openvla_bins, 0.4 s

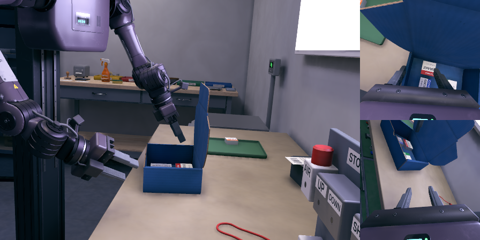R -130 122 869, 74 39 55, 65 -64 -42, 44. L -3 52 1196, 41 87 27, 20 20 -96, 73. Base. Camera 408, 6 -98 -20

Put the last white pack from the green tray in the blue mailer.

128 128 128 128 128 128 102 114 119 182 130 68 116 170 128 128 128
